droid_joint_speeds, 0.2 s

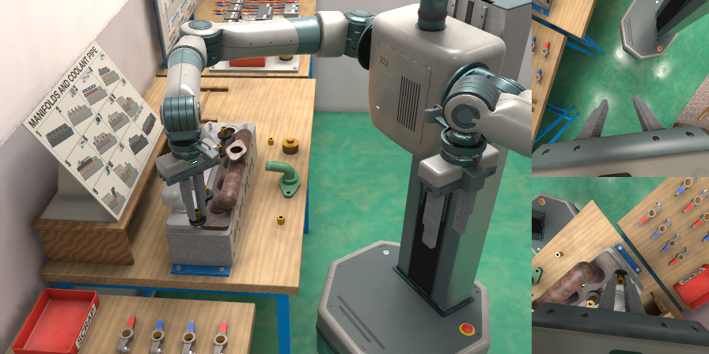R joints 96 16 -93 82 -84 89 -32, 661 -35 155, 0 0 -100, 99 12 0, 16. L joints 140 79 -110 134 -63 105 -34, 354 404 288, 0 0 -100, -100 2 0, 58. Torso joints 617. Base. Camera 955 901 970, -36 -71 -60, -88 48 -4

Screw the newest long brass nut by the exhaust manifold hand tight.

[0.07, -0.03, -0.12, -0.05, 0.11, -0.05, 2.12, 1.00, 0.00, 0.00, 0.00, 0.00, 0.00, 0.00, 0.00, 0.55, 0.000, 0.000, 0.000, 0.00]
